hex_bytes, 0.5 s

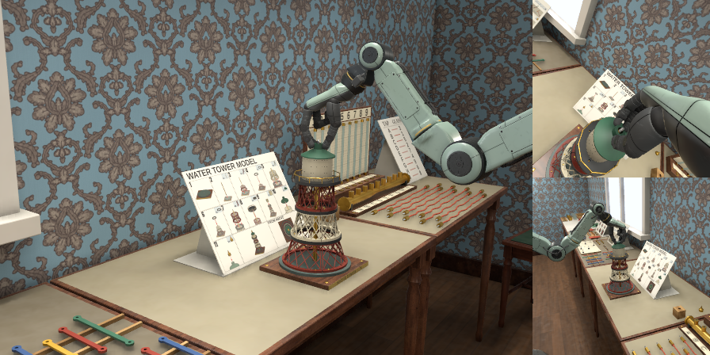R 142 234 1468, -5 100 2, -90 -5 44, 17, tips 19 38 148, 31 74 150, 7 74 149, -13 52 68. Base. Camera 1348, 0 22 98, 100 -1 0

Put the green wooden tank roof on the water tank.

800800800800800800BD27FE79E8027FE8888057FF8868068007F2826800800800
